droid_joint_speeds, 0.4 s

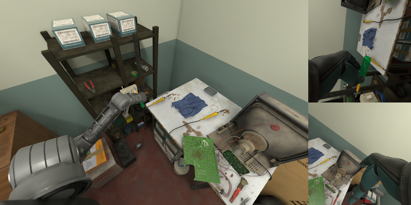R joints 115 28 -74 80 -102 98 -130, 586 -112 1385, 0 0 -100, 100 0 0, 96, tips 15 -12 123, 21 106 124, 4 106 125, -13 107 122. L joints -21 23 33 129 22 -64 -42, 417 540 970, 23 63 -74, -95 32 -3, 13, tips 15 -33 124, 20 -65 126, 5 -57 126, -12 -52 122. Torso joints 389. Base. Head 55 50. Camera 204 63 1549, 37 53 -77, 82 -57 0

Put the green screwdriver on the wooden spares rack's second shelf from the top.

[0.00, 0.00, 0.00, 0.00, 0.00, 0.00, 0.00, 0.00, 0.000, 0.000, 0.000, 0.000, 0.000, 0.000, 0.000, 0.000, 0.000, 0.000, 0.000, 0.000, -0.25, -0.10, 0.61, 0.14, 0.29, -0.23, 0.06, 1.00, 0.000, 0.000, 0.000, 0.000, 0.000, 0.000, 0.000, 0.000, 0.000, 0.000, 0.000, 0.000, 0.000, 0.000, 0.000, 0.000, 0.00, 0.00]
